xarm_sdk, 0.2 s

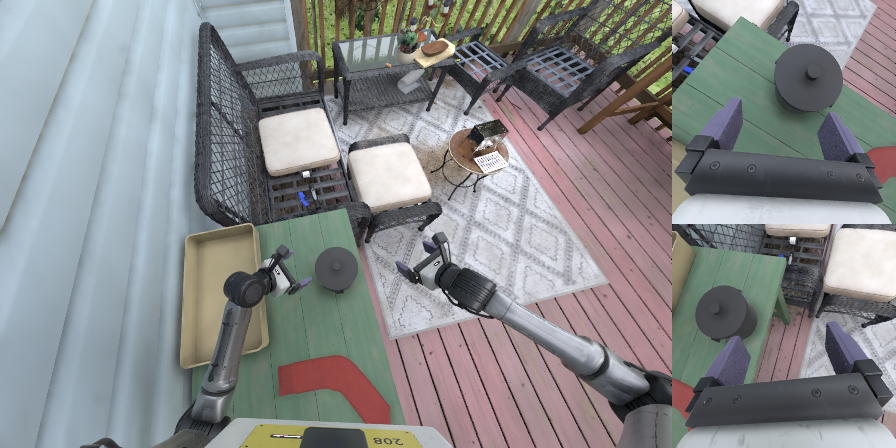R 400 -216 244, 59 44 -68, 60 -80 0, 94. L 367 129 192, 46 -57 -68, -78 -63 0, 94. Base. Camera 219 2 874, 40 2 -92, 4 -100 0
right.set_servo_cartesian([400.1, -215.9, 244.0, 179.8, -47.5, 37.2])
right.set_gripper_position(847)
left.set_servo_cartesian([367.1, 129.1, 192.1, 180.0, -47.1, -50.8])
left.set_gripper_position(847)
base.move(0.0, 0.0, 0.0)

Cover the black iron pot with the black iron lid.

right.set_servo_cartesian([400.3, -216.5, 244.2, 179.7, -47.4, 37.2])
left.set_servo_cartesian([365.7, 135.7, 193.0, 180.2, -47.1, -51.3])
base.move(-0.2, 0.1, 0.0)
